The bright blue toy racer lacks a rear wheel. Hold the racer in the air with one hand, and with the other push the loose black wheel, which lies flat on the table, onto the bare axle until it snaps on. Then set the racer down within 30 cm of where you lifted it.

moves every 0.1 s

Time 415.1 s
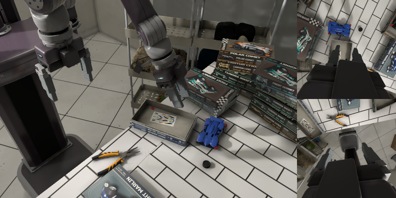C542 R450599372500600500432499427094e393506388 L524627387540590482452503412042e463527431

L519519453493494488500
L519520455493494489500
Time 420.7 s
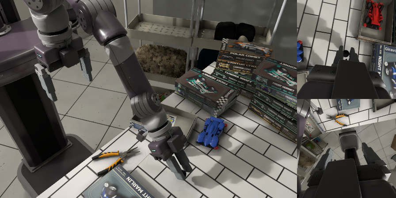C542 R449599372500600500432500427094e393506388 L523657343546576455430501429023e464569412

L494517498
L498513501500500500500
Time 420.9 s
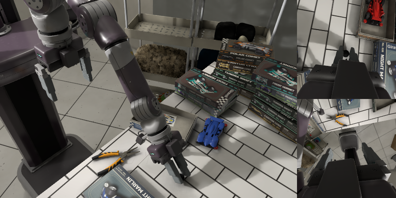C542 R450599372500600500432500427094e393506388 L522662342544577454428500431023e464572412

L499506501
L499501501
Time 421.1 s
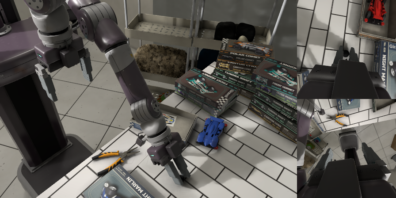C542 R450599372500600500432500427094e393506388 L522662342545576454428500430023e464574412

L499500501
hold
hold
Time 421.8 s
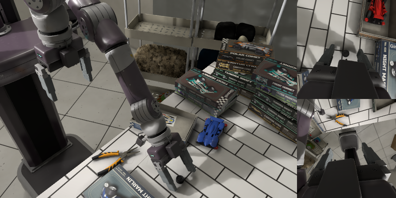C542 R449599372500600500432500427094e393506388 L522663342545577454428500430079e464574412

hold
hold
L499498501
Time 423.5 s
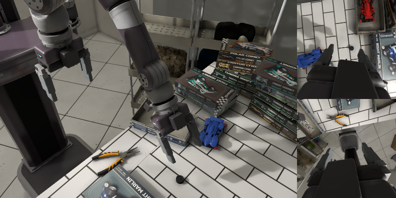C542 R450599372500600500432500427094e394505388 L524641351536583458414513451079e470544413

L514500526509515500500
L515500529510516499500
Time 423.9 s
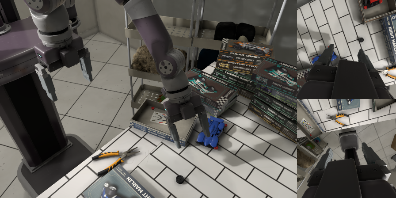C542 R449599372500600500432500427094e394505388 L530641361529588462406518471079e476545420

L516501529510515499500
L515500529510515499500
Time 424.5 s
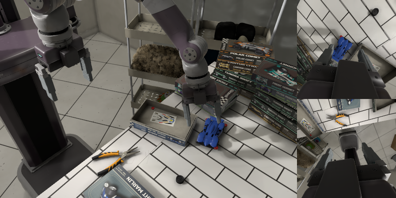C542 R450599372500600500432499427094e394505388 L542642381520595476403523512079e483548427

L516500529510515499500
L516499529510515499500
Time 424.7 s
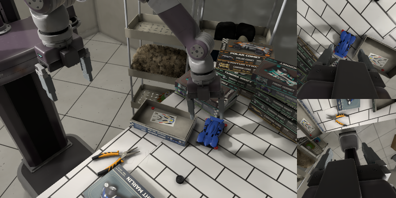C542 R450599372500600500432499427094e394505388 L546642387518596481406522525079e485550429

L515501528510515499500
L515506524509513498500
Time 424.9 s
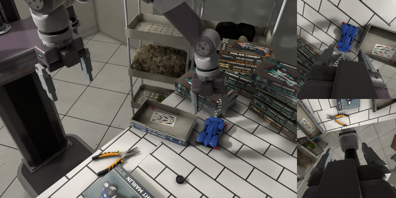C542 R450599372500600500432499427094e394505388 L548642392517597484408521534079e487552431

L513512519507510498500
L509519510504506499500
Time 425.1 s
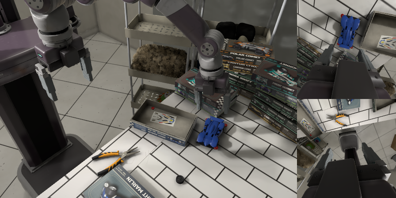C542 R450599372500600500432499427094e394505388 L553645397516598490413519545079e489556432

L505521502
L501513499
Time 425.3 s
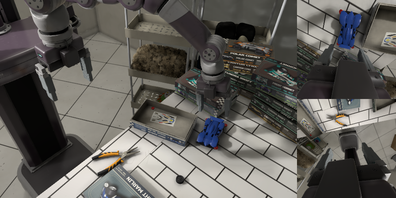C542 R450599372500600500432499427094e394505388 L554650398516598491414519548079e490562432

L499503499
hold
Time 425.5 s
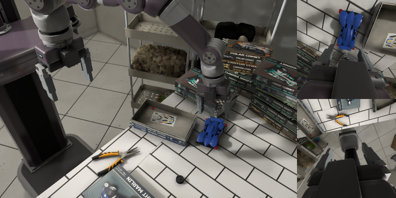C542 R450599372500600500432499427094e394505388 L554651398516598491414519547079e490563432

hold
hold
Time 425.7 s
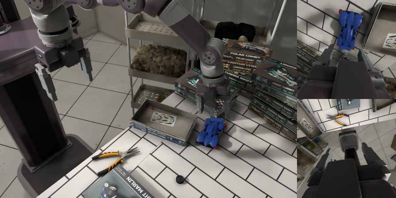C542 R450599372500600500432499427094e394505388 L554651398517598491414519547079e490563432

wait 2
L498498499
hold
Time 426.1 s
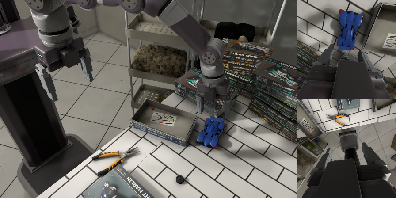C542 R450599372500600500432499427094e394505388 L554651397517598491414519547079e490562432

hold
L499500500
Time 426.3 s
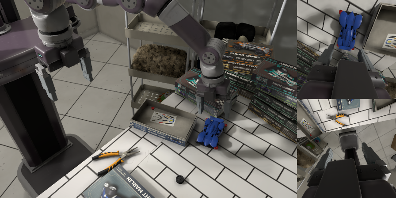C542 R450599372500600500432499427094e394505388 L554651397517598491414519547079e490562432

L500505498
L501512495
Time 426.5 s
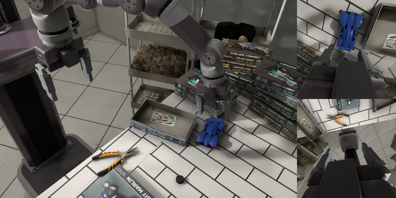C542 R450599372500600500432499427094e394505388 L554652397517598491414519547079e491564432

L501517495500499499500
L502519496
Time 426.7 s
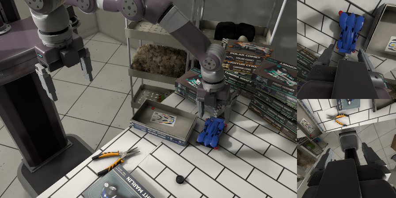C542 R450599372500600500432499427094e394505388 L555656396517598491414519547079e491569431

L503518497
L502516498
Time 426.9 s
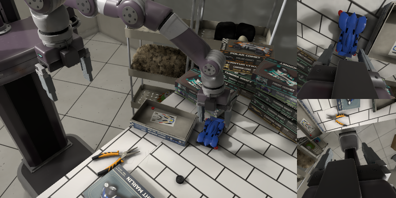C542 R450599372500600500432499427094e394505388 L556660395517598491414519546079e491575431

L500511499
L500505499
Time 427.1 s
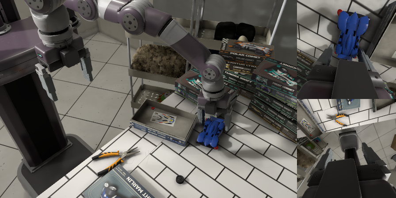C542 R450599372500600500432499427094e394505388 L556663395517598491414519546079e491579431

hold
hold
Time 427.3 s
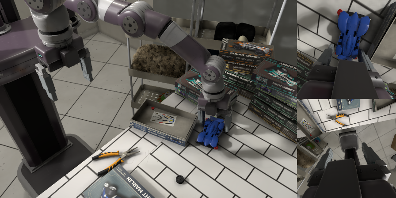C542 R450599372500600500432499427094e394505388 L556664395517598491414519546079e490581431

hold
hold
L498499501
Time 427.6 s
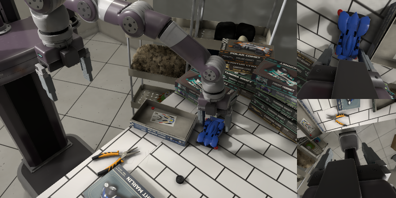C542 R450599372500600500432499427094e394505388 L557664395517598491414520546079e491580431

hold
L498498501
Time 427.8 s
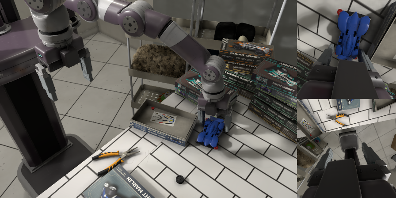C542 R450599372500600500432499427094e394505388 L556664395517598491414520546079e491580431

hold
hold
hold
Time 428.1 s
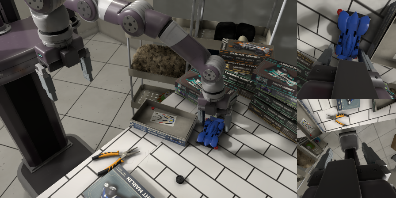C542 R450599372500600500432499427094e394505388 L556664395517598491414520546079e491580431

L498498500500500500460
L498498500500500500460
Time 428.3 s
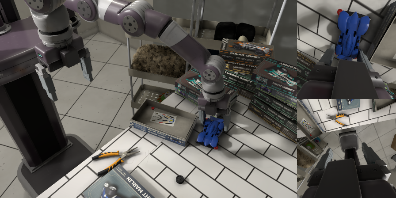C542 R450599372500600500432499427094e394505388 L556664395517598491414520546066e491580431

L498499500500500500460
L498499501500500500490
L498499501500500500490
L498499500500500500490
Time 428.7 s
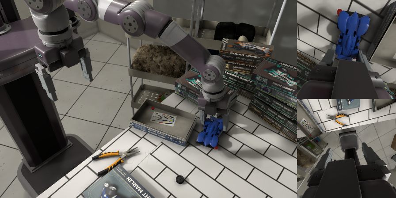C542 R450599372500600500432499427094e394505388 L556664395517598491414520546065e491580431

hold
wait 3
R506504492498498497460 L497495501
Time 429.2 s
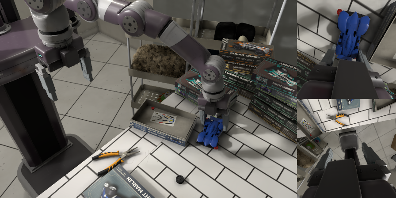C542 R450599372500600500432499427094e394505388 L556664395517598491414520546065e491580431

R514510484497496494460 L496489502
R523517475495494491462 L496479502
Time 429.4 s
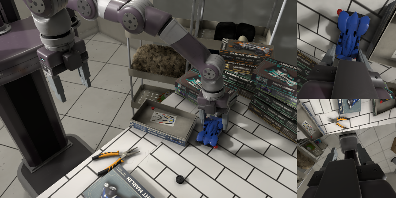C542 R453601369503600498434500425054e395506387 L556662395517598491414520546065e491577431

R530521467493493488500 L493471502
R533523464492492487500 L486468497500502500500
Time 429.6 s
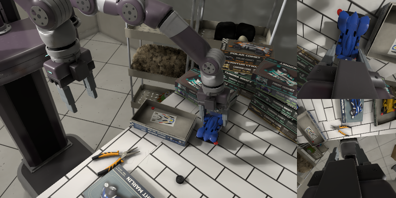C542 R459606363511599494438502421054e399509384 L555657395518598491414520546065e491569431

R534523464492492486500 L477472492500504500500
R534523464492491486500 L468482483500506500500
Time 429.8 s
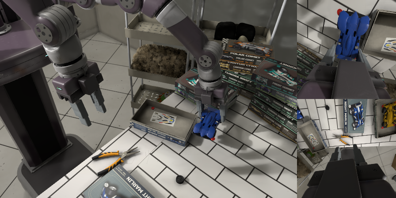C542 R467611355521597490443503418042e403513381 L551651394518598490415520549065e489559430

R534523463492491486500 L461491476501508501500
R534523464492492486500 L458496472501509501500
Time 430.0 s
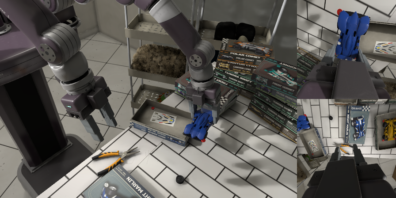C542 R475616348531594486450504414042e407519376 L543649389517598489418520553065e485554427

R534522464491492486500 L457497472500509500500
R534522465491491486500 L457498472500509500500
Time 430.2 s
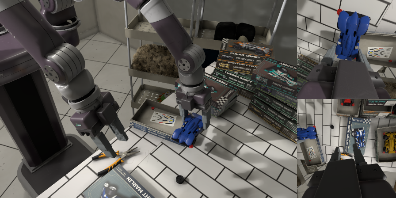C542 R482621340540590483455503411042e411525372 L534649383517598489422520559065e481549423

R534521465492491486500 L457497472500509501500
R533521465492492486500 L457497472500509501500
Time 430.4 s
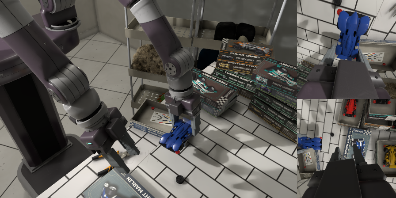C542 R490626333550585482462503408042e414532368 L525649378516598488425520564065e477547420

R532520467492493487500 L459499473500509500500
R529517476494496491500 L468506479499507500500
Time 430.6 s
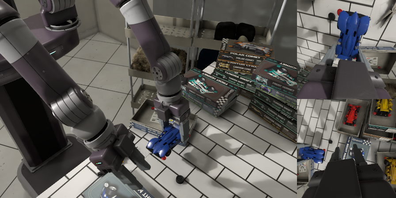C542 R497631326558579481467501406042e416542364 L517648372515598487430520568065e472545416

R523511486 L479514488499505501500
R514505495 L490522495
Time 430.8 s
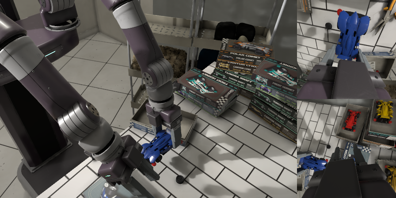C542 R502634322560577480468500405042e418549362 L512651369514598486432520571065e471546414

L497525499
L499524500
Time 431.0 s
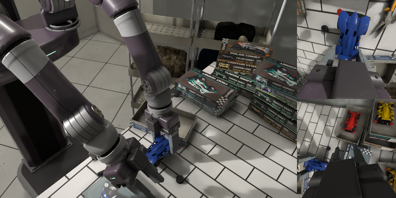C542 R504634322561577480468500405042e419550362 L511656368513598486433519571065e471550413

L499519501
L499512501
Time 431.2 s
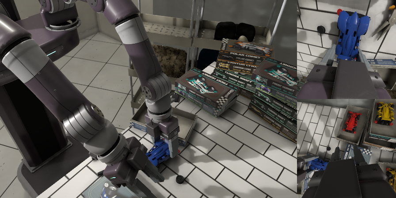C542 R504634322561577479468500405042e419550362 L511662368513598486433520571065e472554412

L499506501
R499500500500499500500
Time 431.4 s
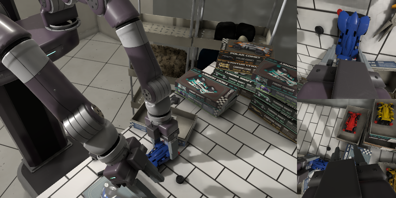C542 R504634322561577479468500405042e419550362 L511664368513598485433520571065e472555412

hold
L499499500
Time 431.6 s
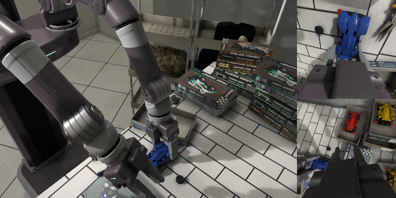C542 R504634322561577480469500405042e419550362 L511664368514598485433520571065e472556412

R498499501
hold
hold
